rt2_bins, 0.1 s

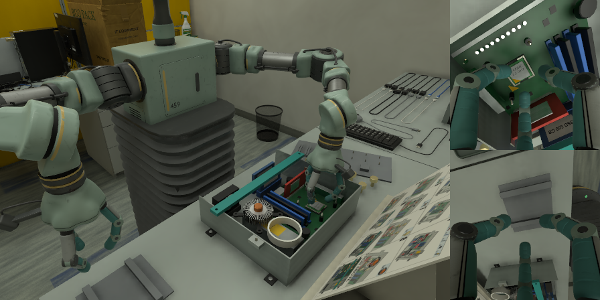R 401 -454 170, 0 0 -100, -74 67 0, 45, tips 0 -30 147, 26 15 146, -26 15 147. L 549 91 59, 2 -16 -99, 4 -99 16, 42, tips 0 29 147, 25 -15 147, -25 -15 147. Base. Camera 833 -525 587, -62 59 -51, 70 72 -2

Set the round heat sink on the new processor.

0 131 137 127 128 128 130 183 128 132 128 126 126 128 131 127 128 128 128 136 128 128 128 189 128 125 128 125 130 128 131 130 128 128 128 128
